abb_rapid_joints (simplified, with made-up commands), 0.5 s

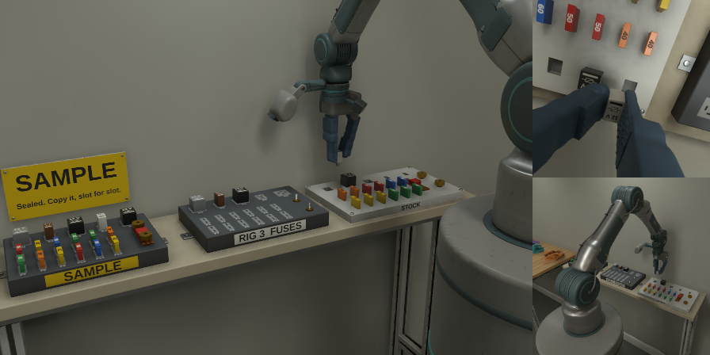R joints 13 46 91 -1 43 -2, 621 -142 82, -1 -1 -100, 19 98 -1, 14. Torso joints 264. Base. Camera -322 745 489, 76 -56 -34, -59 -80 -2
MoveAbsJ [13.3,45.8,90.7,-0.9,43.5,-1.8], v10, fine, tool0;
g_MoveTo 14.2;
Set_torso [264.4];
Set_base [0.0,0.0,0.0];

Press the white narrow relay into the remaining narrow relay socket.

MoveAbsJ [2.0,46.4,89.5,-0.3,44.1,9.0], v300, fine, tool0;
g_MoveTo 0.0;
